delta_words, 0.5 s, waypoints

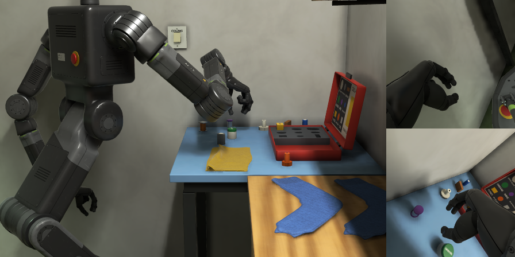R 159 386 2011, 1 100 -1, 92 0 38, 37, tips 15 21 124, 24 73 125, 6 73 125, -10 40 66, -21 39 59. L -435 786 2050, 18 96 21, -63 28 -72, 16, tips 15 -31 124, 23 -62 125, 7 -63 125, -10 -40 66, -21 -39 59. Base. Camera 1274, -1 22 98, 100 2 0

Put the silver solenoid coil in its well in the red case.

R left 125 down 10 away 50 ccw 22 tipleft 1t500500500i500500500m500500500r500500500l500501499 L right 0 open 1t500500501i500500499m500499500r500500500l500500500
